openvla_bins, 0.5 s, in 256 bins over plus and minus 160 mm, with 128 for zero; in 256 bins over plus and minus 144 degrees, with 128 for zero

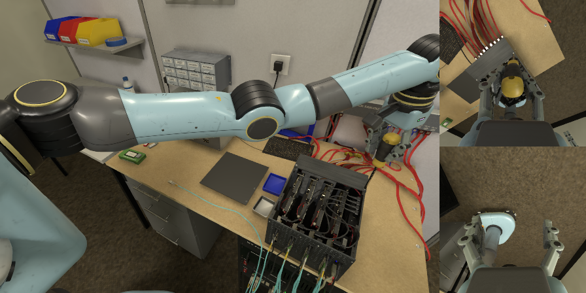R -83 708 130, 2 74 67, -51 58 -63, 104. L 403 14 522, 13 73 67, 33 61 -72, 31. Camera 1419, -6 -76 -65

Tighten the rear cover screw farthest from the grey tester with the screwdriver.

128 128 128 128 128 128 255 129 124 132 132 153 150 0
